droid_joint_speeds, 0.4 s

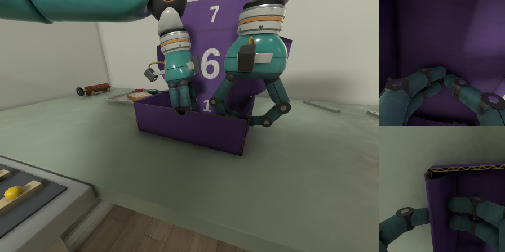R joints 115 44 -85 104 93 -80 7, 454 -22 838, 0 0 -100, 22 98 0, 15, tips 0 -17 127, 12 15 129, -12 15 128. L joints 93 55 -64 102 89 -81 -118, 493 89 822, -4 -20 -98, 100 -8 -2, 0, tips 0 11 146, 12 -3 146, -12 -8 147. Torso joints 395. Base. Head 13 25. Camera 186 20 953, 88 20 -42, 23 -97 0

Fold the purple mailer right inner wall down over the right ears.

[0.00, 0.00, 0.00, 0.00, 0.00, 0.00, 0.00, 1.00, 0.000, 0.008, -0.004, 0.000, -0.008, -0.003, 0.000, -0.007, -0.002, 0.00, 0.00, 0.00, 0.00, 0.00, 0.00, 0.00, 0.94, 0.000, 0.000, 0.000, 0.000, 0.000, 0.000, 0.000, 0.000, 0.000, 0.000, 0.000, 0.000, 0.000, 0.00, 0.00]
